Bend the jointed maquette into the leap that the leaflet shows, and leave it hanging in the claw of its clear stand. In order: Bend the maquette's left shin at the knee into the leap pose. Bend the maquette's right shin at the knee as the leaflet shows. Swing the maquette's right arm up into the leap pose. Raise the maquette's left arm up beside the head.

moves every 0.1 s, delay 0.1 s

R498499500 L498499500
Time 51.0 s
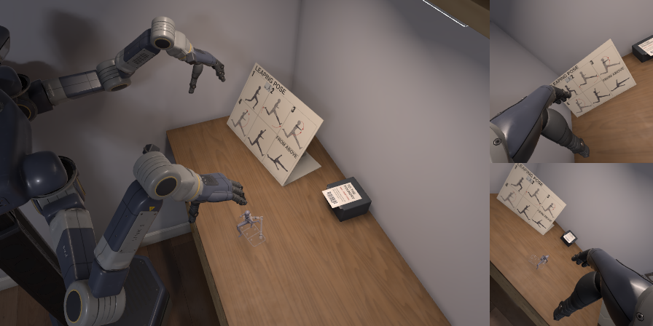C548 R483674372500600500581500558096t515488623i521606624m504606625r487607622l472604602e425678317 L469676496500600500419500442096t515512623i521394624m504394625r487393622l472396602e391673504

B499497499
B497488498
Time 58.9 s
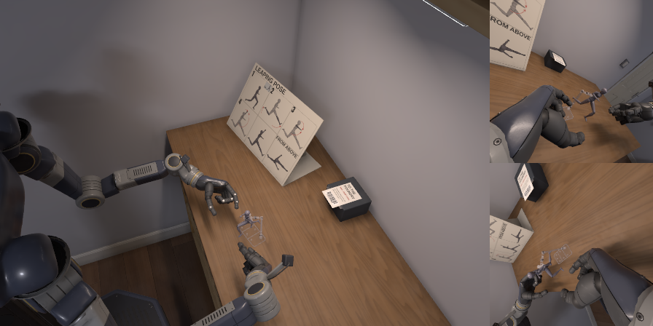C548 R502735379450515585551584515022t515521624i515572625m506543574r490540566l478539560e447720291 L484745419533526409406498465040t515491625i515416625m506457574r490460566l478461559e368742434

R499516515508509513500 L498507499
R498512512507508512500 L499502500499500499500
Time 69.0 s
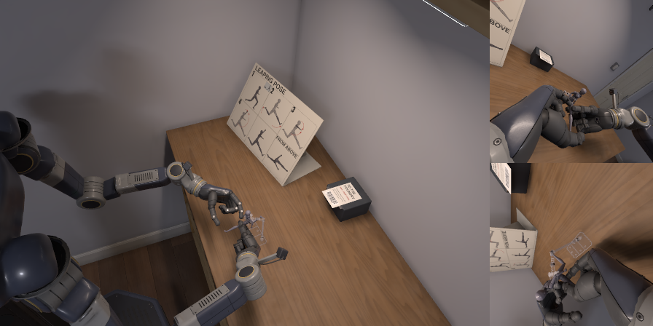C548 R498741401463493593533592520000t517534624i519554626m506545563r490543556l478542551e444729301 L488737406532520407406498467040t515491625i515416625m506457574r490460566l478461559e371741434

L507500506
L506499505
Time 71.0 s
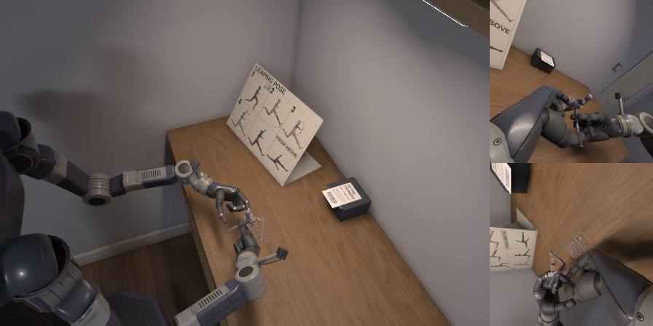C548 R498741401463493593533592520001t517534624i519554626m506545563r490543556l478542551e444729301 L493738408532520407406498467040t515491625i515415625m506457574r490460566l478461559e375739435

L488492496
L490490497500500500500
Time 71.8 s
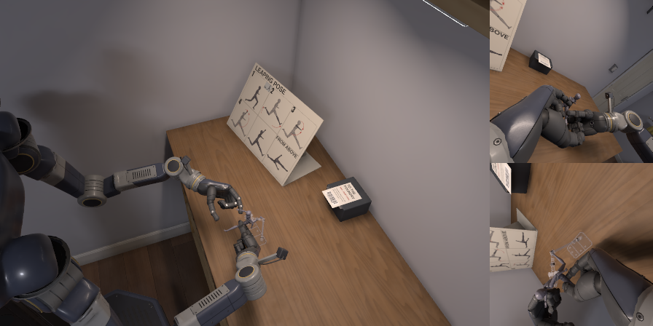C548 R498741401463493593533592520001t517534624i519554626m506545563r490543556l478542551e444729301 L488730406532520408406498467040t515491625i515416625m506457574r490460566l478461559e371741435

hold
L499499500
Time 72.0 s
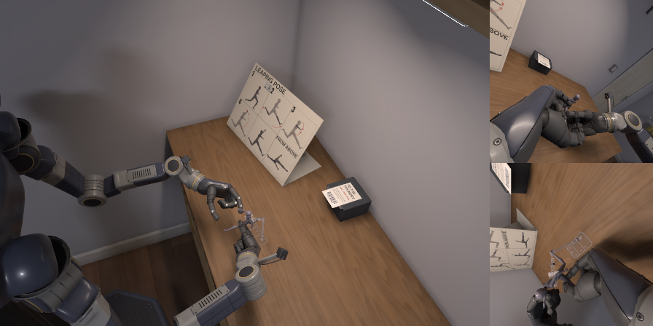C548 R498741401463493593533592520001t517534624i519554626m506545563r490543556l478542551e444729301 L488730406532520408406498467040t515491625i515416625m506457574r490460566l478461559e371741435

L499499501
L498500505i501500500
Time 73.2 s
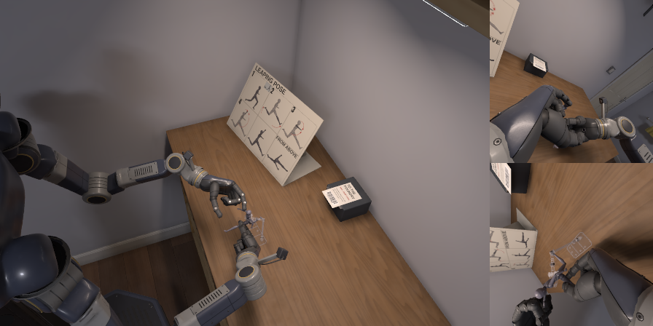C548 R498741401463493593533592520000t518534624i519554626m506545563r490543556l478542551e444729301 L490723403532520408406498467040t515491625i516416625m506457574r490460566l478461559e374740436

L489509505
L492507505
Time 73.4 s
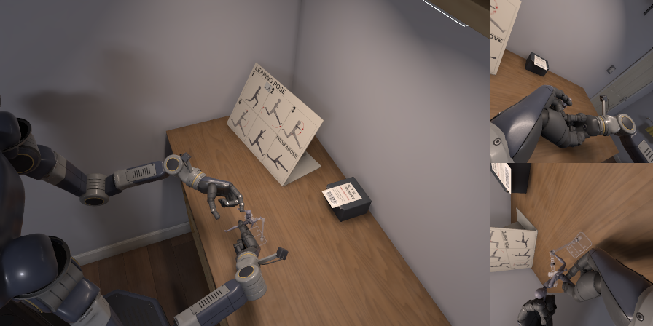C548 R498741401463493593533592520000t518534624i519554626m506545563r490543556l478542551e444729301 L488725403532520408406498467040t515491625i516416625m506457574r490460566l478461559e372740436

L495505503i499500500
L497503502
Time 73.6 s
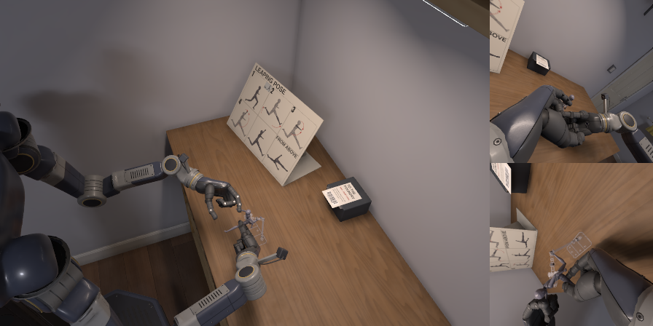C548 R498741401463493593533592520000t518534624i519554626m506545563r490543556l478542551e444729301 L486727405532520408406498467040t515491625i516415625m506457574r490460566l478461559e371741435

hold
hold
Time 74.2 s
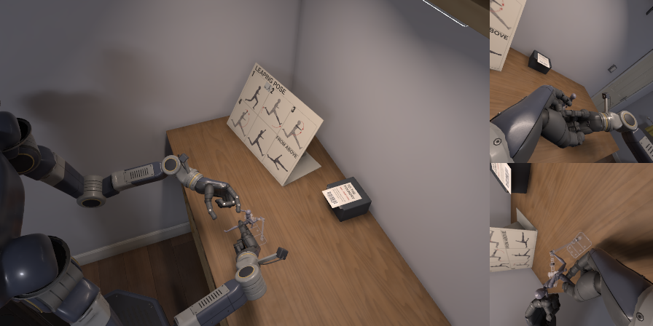C548 R498741401463493593533592520001t518534624i519555626m506545563r490543556l478542551e444729301 L486726405531517407406490467034t515488625i515421625m506457574r490460566l478461559e372741436

R499500500t500497500i500502499 L495493500488499515500t500497500
R499500499t500497500i500503500 L493499502488499515500t500497500
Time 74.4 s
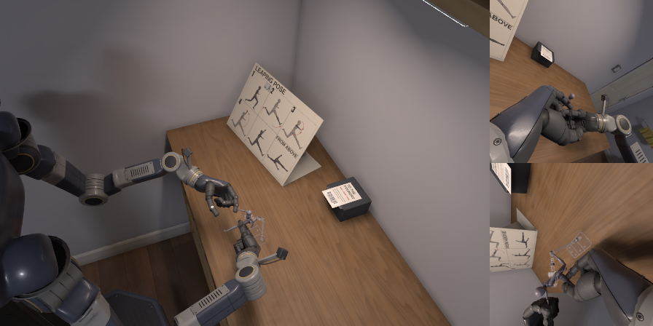C548 R498741401463493593533592520003t517532624i519555626m506545563r490543556l478542551e444729301 L486724404530513405407480468026t515482625i515426625m506457574r490460566l478461559e372740436

R499500498t499493500i499511500m500499503r500499502l500499501 L493503503488499514500t500499500i500503500
R500497496500501499500t499485500i499518500m500499506r500500504l501497503 L495507503488499514500t500493499i501509499m500500498r500500499l501499499
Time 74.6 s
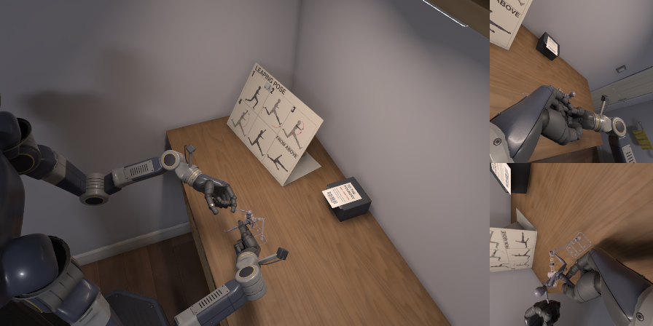C548 R498742401463493593533592520006t517531624i519557626m506545563r490543556l478542551e444729301 L485724405529508405411466470024t515481625i515427625m506457574r490460566l478461559e372740436

R499494494500503498500t499481500i498522500m500500506r500499504l501498505 L499510503488500515500t500499500i500501500m500499500r499500500l500499500
R498491493499505497500t499487500i498515500m500500506r500497504 L503513502488500515500i500498500m500500501
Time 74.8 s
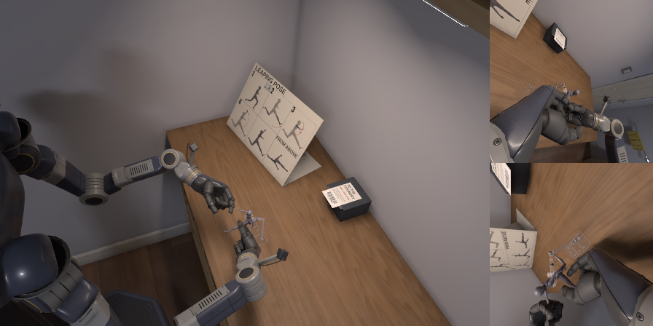C548 R499741400464493593534592520016t517524625i518566626m506544566r490542558l478540552e444729301 L484725405530502405415454472020t515479625i515430625m506457574r490460566l479461559e372740436

R497489492498506496500t499494500m500499505r500497504l500500502 L506514501488500515500r500500501l500500501
R497486492498507495500t499499500i499502499m500499504r500499505l500501503e490501489 L508515501488500514500e510493506
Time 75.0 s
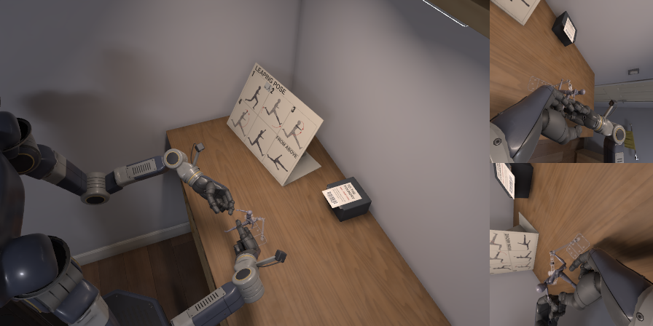C548 R499740399467495594536591518034t516513625i517579626m506545570r490541561l479539555e442730299 L485728406530497405421443477020t515478625i515430625m506456574r490460566l478461559e373740437

R497486492499508495500e490501490 L510517502488499514500
R498486494499508496500i499501500m500500501l500500502 L512517502488499515500
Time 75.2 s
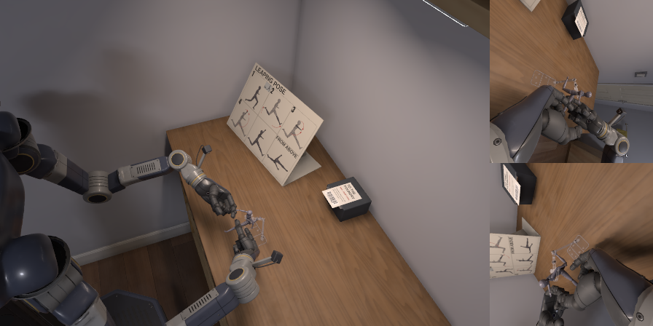C548 R498737397472497596540590514036t515511625i516581626m506544573r490540564l478539556e439730297 L487731406530491405428432484021t515479625i515428625m506457574r490460566l478461560e376738438

R498487495498507496500m500500501l500500501 L512516500489500515500
R500488497499505497500 L511515501489499515500
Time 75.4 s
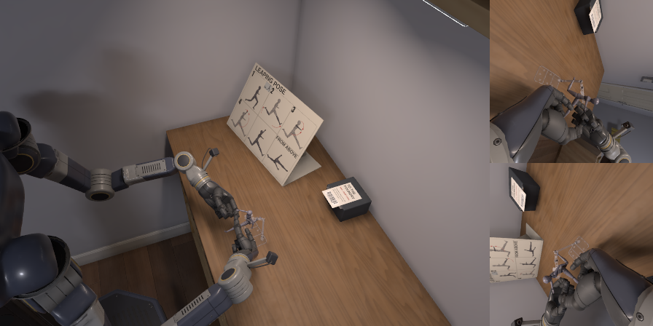C548 R498734395478499598544589511036t515512625i515582625m506544574r490540566l478540558e437731295 L489735407533485407437423490022t515479625i515428625m506457574r490460566l479461560e378737439

R501491499500503498500l501500501 L510514501488499515500
R501495500 L509511501488499514500
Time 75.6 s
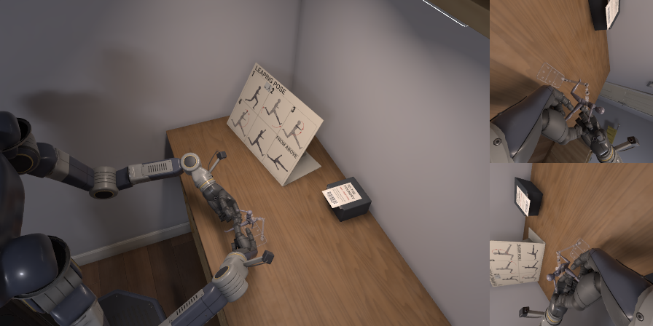C548 R499732395482500598547588508036t515512625i515582626m506543574r490540566l478540559e436731294 L492738407535481408446416497022t515479625i515428625m506457574r490460566l479461560e382735439

L506509500489500513500
R499499500l500499501 L503505500494500508500
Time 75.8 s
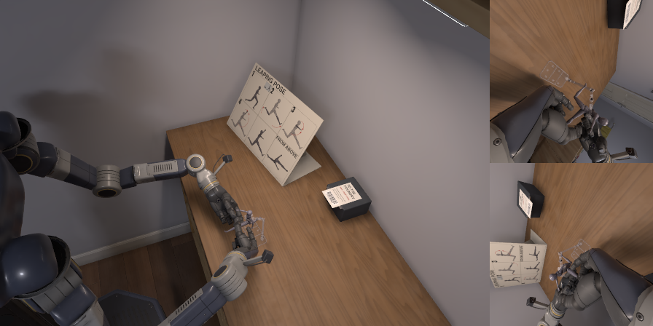C548 R499731395483500599548588508036t515512625i515582626m506543574r490540566l479540559e436731294 L495741407538476411455411505022t515479625i515428625m506457574r490460566l479461560e385733439

L500501500498500503500
L498499500
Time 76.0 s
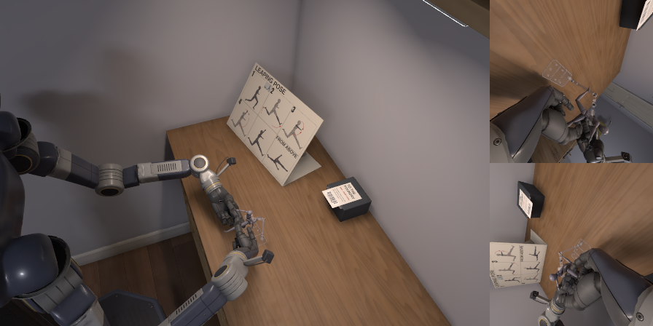C548 R500731395483500599547588508036t515512625i515582626m506543574r490540566l479539559e436731294 L496742407539474412462408510022t515479625i515428625m506457574r490460566l479461560e387731439

hold
L499499500501499500500t500494500i500504500
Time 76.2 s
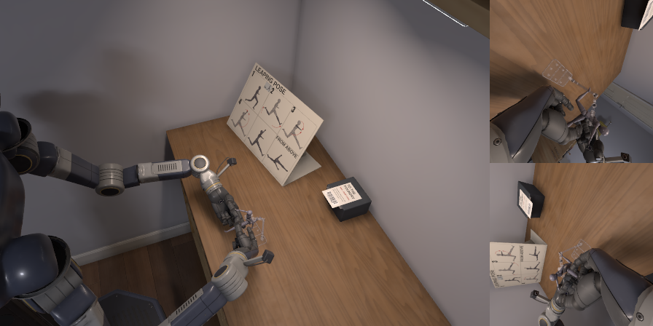C548 R499731394483500599548588508036t515512625i515582626m506543574r490540566l479539560e436731294 L496742407540474412462408511022t515479625i515428625m506457574r490460566l479461560e387731439

L500498496501498502500t500493500
L501497492502498504500t500493500i500504500
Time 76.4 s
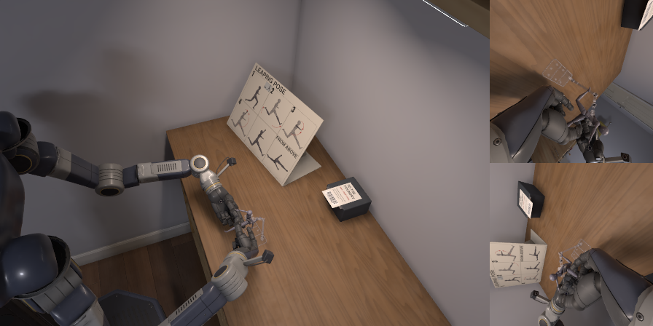C548 R499731394483500599548588508036t515512625i515582626m506543574r490540566l479539560e436731294 L496742407540474412462408510020t515478625i515429625m506457574r490460566l479461560e387731439

L502497491502498504500t500494500i500505500
L502497493501498503500t500495500
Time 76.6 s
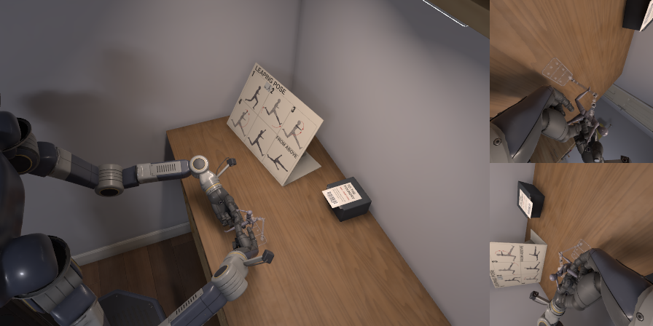C548 R500731394483500599547588508036t515512625i515582626m506543574r490540566l479539560e436731294 L497742405542477413465407508013t515473625i515432625m506457574r490460566l479461560e387732439

Lt500495500i500505500
L499498499t500495500i500505500
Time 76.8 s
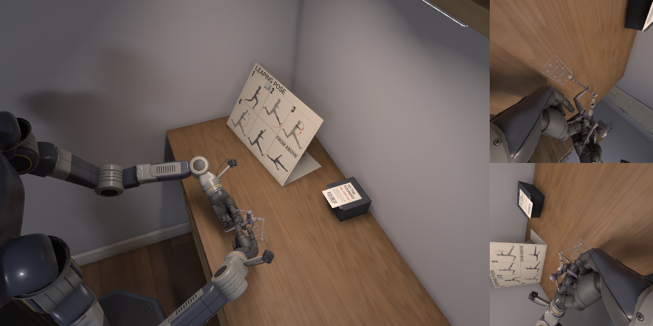C548 R499731394483500599547588508036t515512625i515582626m506543574r490540566l479539560e436731294 L498742404544478413467406507009t515469625i516435625m506457574r490460566l479461560e387731439

Lt500495500i500505500
Lt500494500i500505500
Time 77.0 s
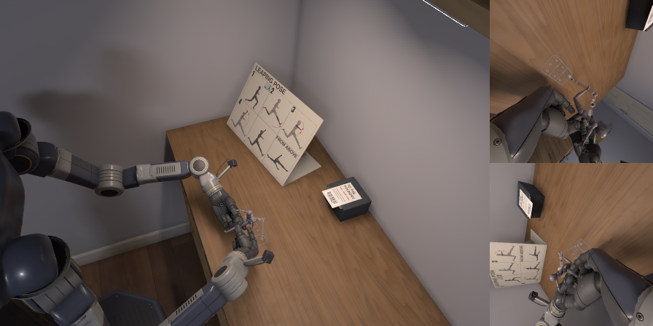C548 R500731394483500599547588508036t515512625i515582626m506543574r490540566l479539560e436731294 L498741403545479413468406507004t515466625i516437626m506457574r490460566l479461560e387731439

Lt500494499i501505500
Lt500498499i500502500
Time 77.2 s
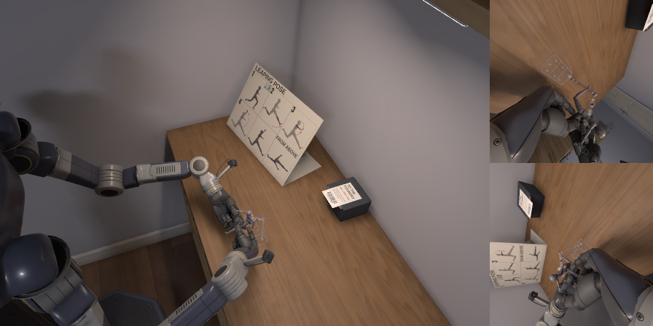C548 R499731394483500599547588508036t515512625i515582626m506543574r490540566l479539560e436731294 L498741403545479413468406507001t515464625i516440626m506457574r490460566l479461560e387731439

Lt500493497i501507497m500500499r500500499l500500499
Lt501487495i502512495m500500497r500500497l501500497
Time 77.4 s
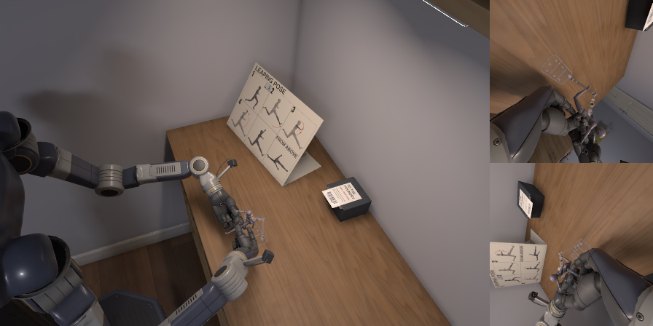C548 R499731394483500599547588508036t515512625i515582626m506543574r490540566l479539560e436731294 L498741403545479413468406507000t515463625i516441626m506457574r490460566l479461560e387731439

Lt502483494i503515494
Lm500500497r500500497l501499497
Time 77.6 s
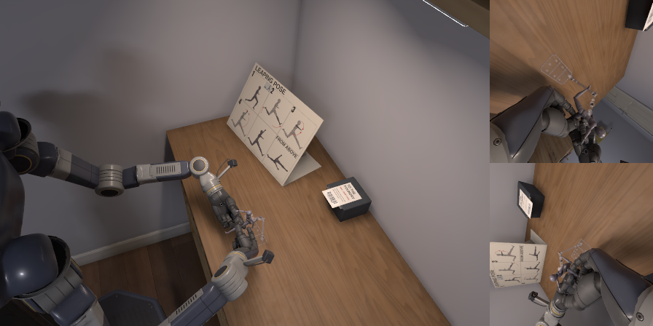C548 R500731394483500599547588508036t515512625i515582626m506543574r490540566l479539560e436731294 L498741403545479413468406507000t515463624i516442625m506457573r490460565l479461558e387731439

Lm500500497r500500497
Lm500500497r500500497l500500498
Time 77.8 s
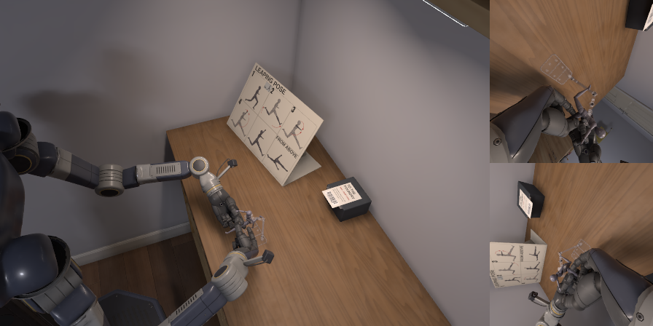C548 R499731394483500599547588508036t515512625i515582626m506543574r490540566l479539560e436731294 L498741403545479413468406507000t515462624i517442625m506457571r490460563l479460556e387731439

R498499501 Lm500500497r500500497l500500498
R494499503499501499500
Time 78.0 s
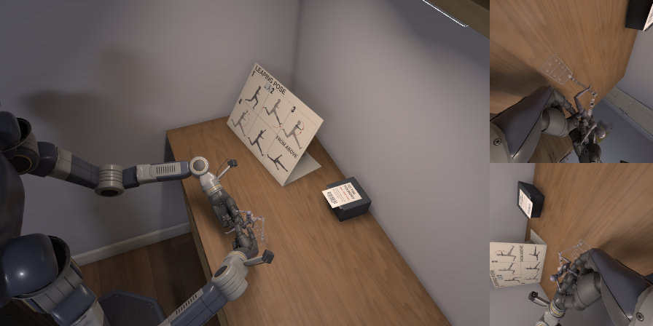C548 R500731394483500599547588508036t515512625i515582626m506543574r490540566l479539560e436731294 L498741403545479413468406507000t515462624i517442625m506456569r490460561l479460555e387731439

R491499506 Lm500500497r500499497l500499498
R497501508
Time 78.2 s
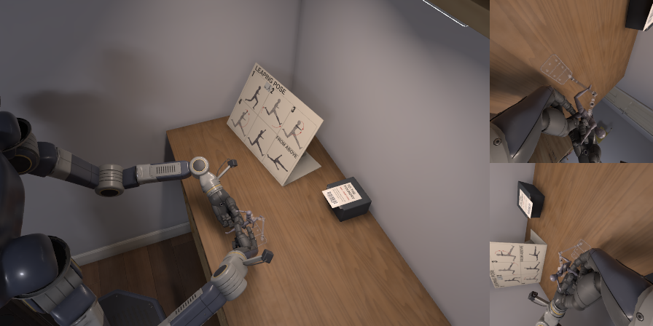C548 R498731395484501599548587507036t515512625i515582626m506543574r490540566l479539560e436731294 L498741403545479413468406507000t515462624i517442625m506456568r490460560l479460554e387731439

R505503509 Lm500500497r500499498l500499498
R510504507
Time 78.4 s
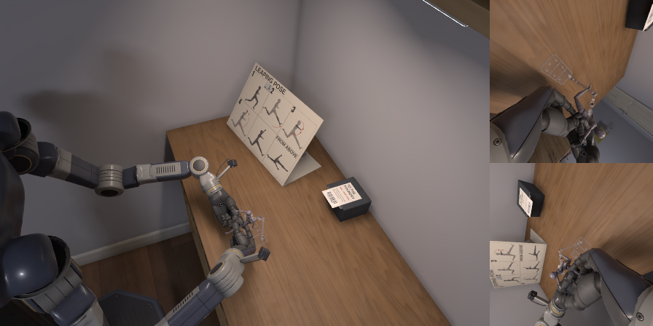C548 R498731397484501599548587507036t515512625i515582626m506543574r490540566l479539560e436731295 L498741403545479413468406507000t515462624i517442625m506456566r490459558l479459553e387731439

R511504504 Lm500499498r499499498
R512502501
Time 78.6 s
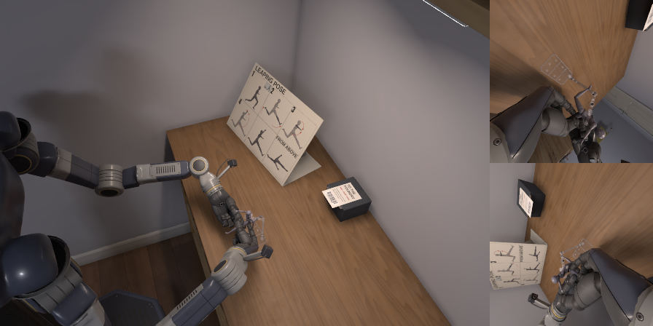C548 R501732398484501599548587507036t515512625i515582626m506543574r490540566l479539560e439730297 L498741403545479413468406507000t515462624i517442625m506456564r490459557l478459552e387731439

R513499500
R510497500
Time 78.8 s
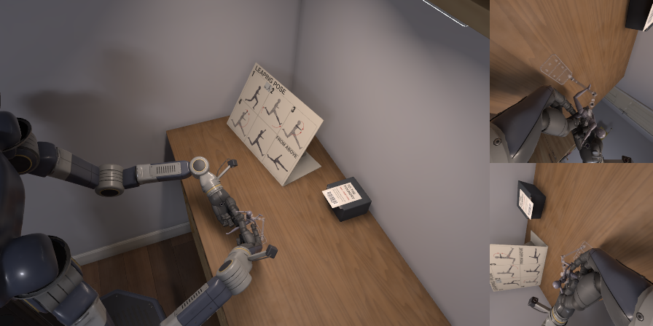C548 R504733399484501599548587507036t515512625i515582626m506543574r490540566l479539560e441729297 L498741403545479413468406507000t515462624i517442625m506455564r490458556l478459551e387731439

R506496500
R502497501
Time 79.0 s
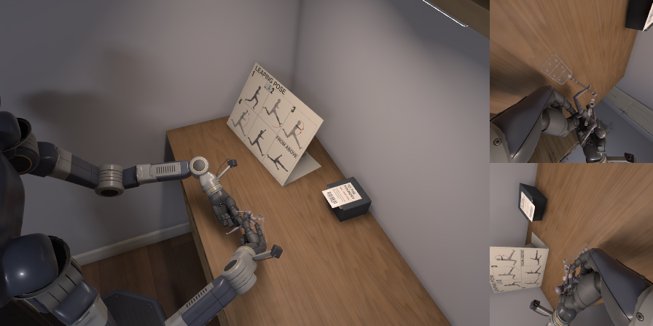C548 R506732399484501599548587507036t515512625i515582626m506543574r490540566l479539560e443728297 L498741403545479413468406507000t515462624i517442625m506455563r490458556l478459551e387731439

hold
hold
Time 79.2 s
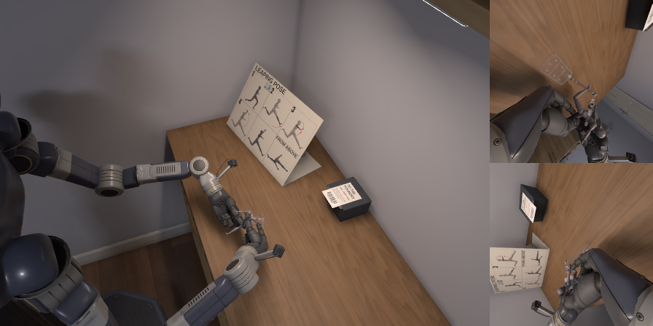C548 R507732399484501599548587507036t515512625i515582626m506543574r490540566l479539560e443728298 L498741403545479413468406507000t515462624i517442625m506455563r490458556l478459551e387731439

hold
hold
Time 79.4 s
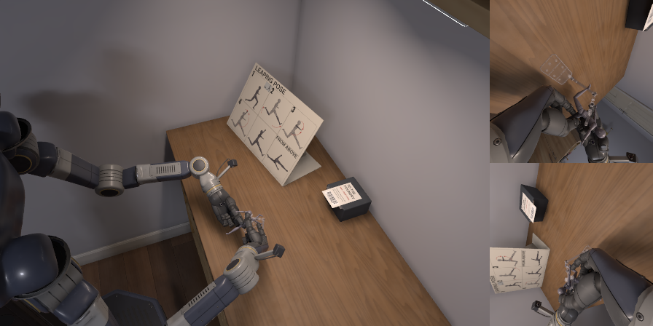C548 R507732399484501599548587507036t515512625i515582626m506543574r490540566l479539560e443728298 L498741403545479413468406507000t515462624i517442625m506455563r490458556l478459551e387731439

R498500495e500497496
R498499490
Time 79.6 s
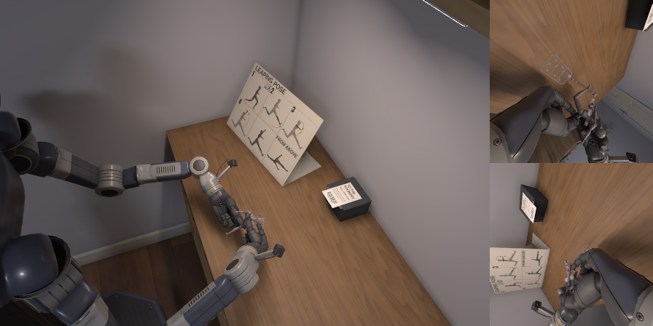C548 R507732399484501599548587507036t515512625i515582626m506543574r490540566l479539560e443728297 L498741403545479413468406507000t515462624i517442625m506455563r490458556l478459551e387731439

R500495491
R502490496 Lt503485495m500500499r500499500
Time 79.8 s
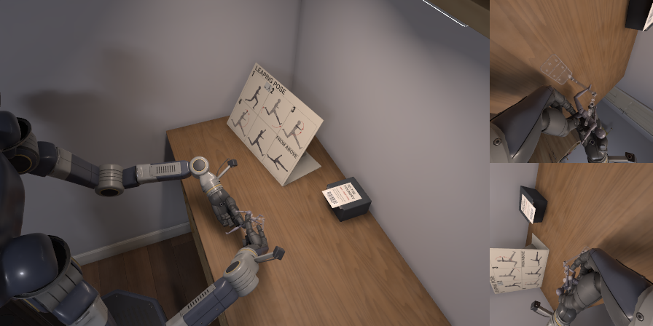C548 R507732397484501599548587507036t515512625i515582626m506543574r490540566l479539560e442727296 L498741403544479413468406507000t515462624i517442625m506455563r490458556l478459551e387731439

R505486501
R506485506
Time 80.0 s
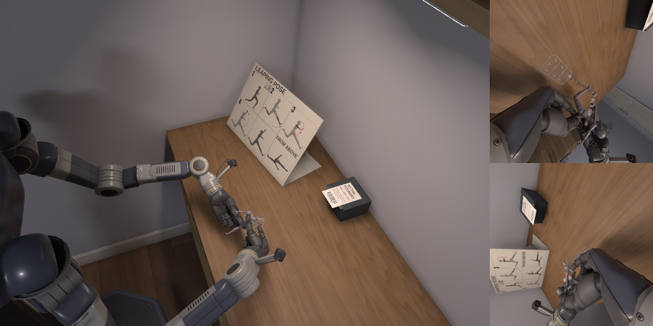C548 R508730395484501599548587507036t515512625i515582626m506543574r490540566l479539560e443727295 L498741403545479413468406507000t516462624i517442625m506455563r490458556l478459551e387731439

R504486508
R501489509
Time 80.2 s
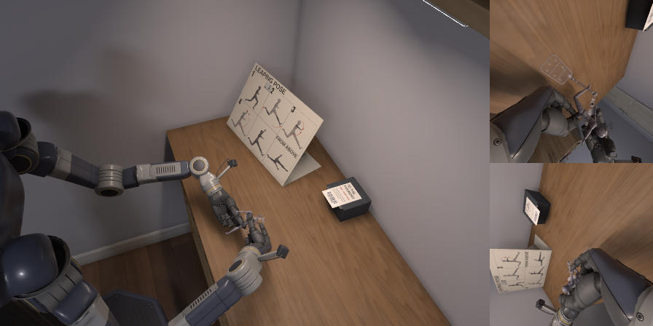C548 R509727396484501599548587507036t515512625i515582626m506543574r490540566l479539560e445725296 L498741403545479413468406507000t516462624i517442625m506455563r490458556l478459551e387731439

R496497508
R491506506
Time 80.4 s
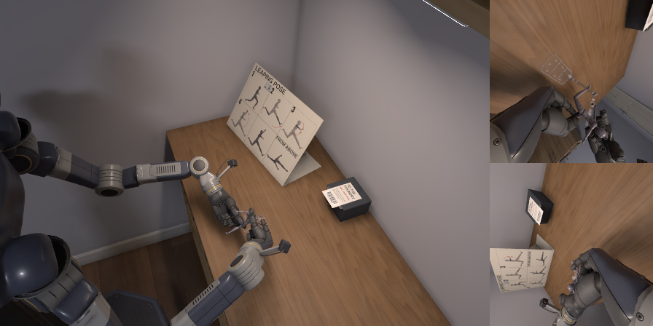C548 R510724399484501599548587507036t515512625i515582626m506543574r490540566l479539560e447724297 L498741403545479413468406507000t516462624i517442625m506455563r490458556l478459551e387731439

R489512503
R490513500500500500500
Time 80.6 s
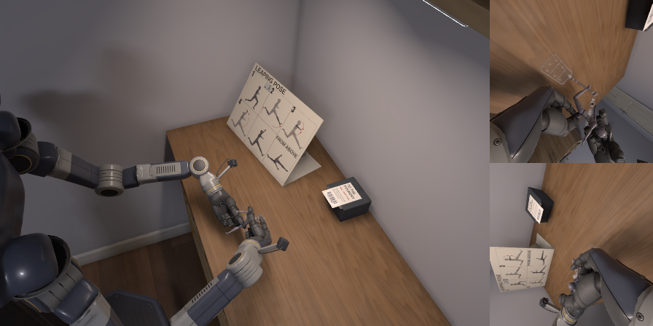C548 R508726400484501599548587507036t515512625i515582626m506543574r490540566l479539560e447725297 L498741403545479413468406507000t516462624i517442625m506455563r490458556l478459551e387731439

R489513498
R486511496e489507496
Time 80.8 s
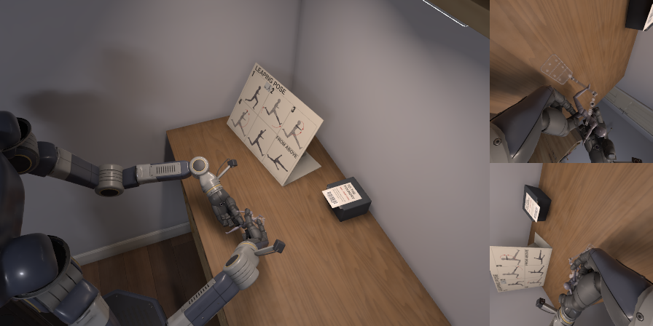C548 R506729400484501599548587507036t515512625i515582626m506543574r490540566l479539560e444727297 L498741403545479413468406507000t516462624i517442625m506455563r490458556l478459551e387731439

R483506495
R482500495
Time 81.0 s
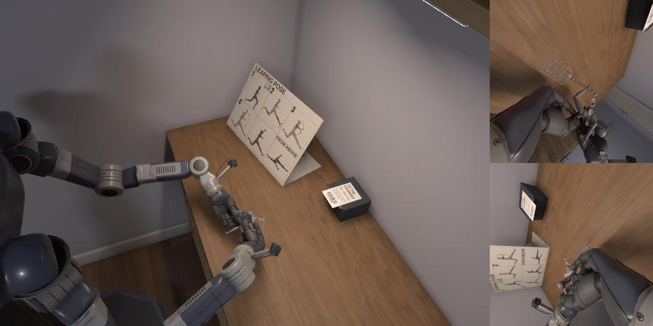C548 R504731399484501599548587507036t515512625i515582626m506543574r490540566l479539560e441728296 L498741403545478413468406507000t516462624i517442625m506455563r490458556l478459551e387731439

R482495495
R484491495
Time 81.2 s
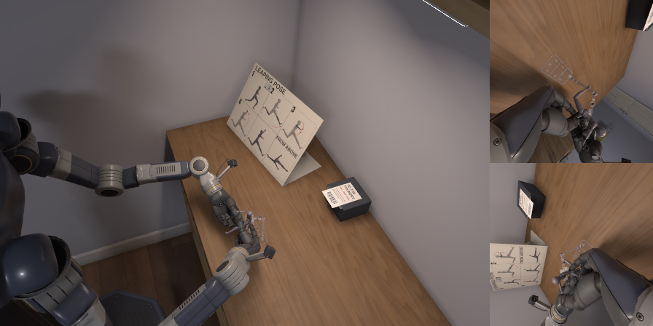C548 R500732398484501599548587507036t515512625i515582626m506543574r490540566l479539560e438730295 L498741403545479413468406507000t516462624i517442625m506455563r490458556l478459551e387731439

R486487496
R489485497
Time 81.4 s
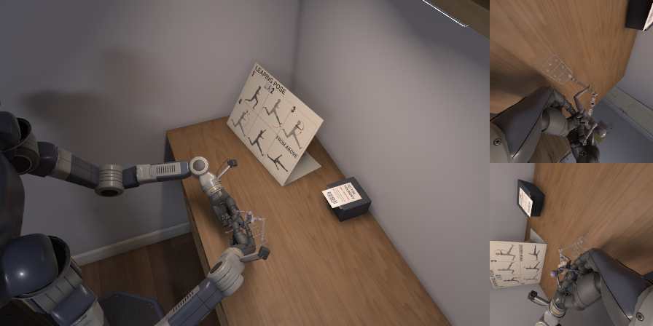C548 R497730396484501599548587507036t515512625i515582626m506543574r490540566l479539560e436731294 L498741403544479413468406507000t516462624i517442625m506455563r490458556l478459551e387731439

R494483498
R499481498
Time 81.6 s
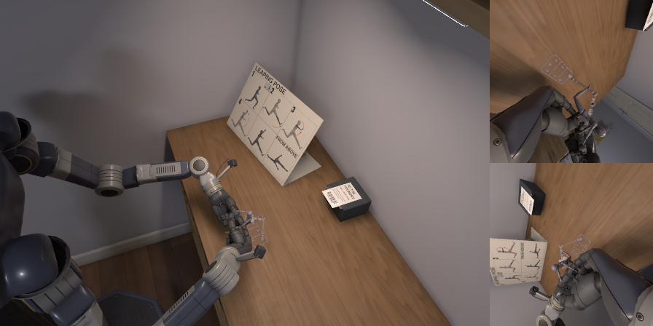C548 R495727396484501599548587507036t515512625i515582626m506543574r490540566l479539560e435731294 L498741403544478413468406507000t516462624i517442625m506455563r490458556l478459551e387731439

R505482500e515488496
R508485501
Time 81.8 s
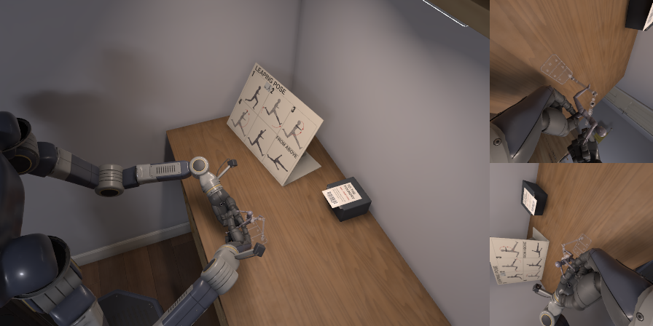C548 R495722395484501599548587507036t515512625i515582626m506543574r490540566l479539560e439728292 L498741403545478413468406507000t516462624i517442625m506455563r490458556l478459551e387731439

R509490501
R507495502
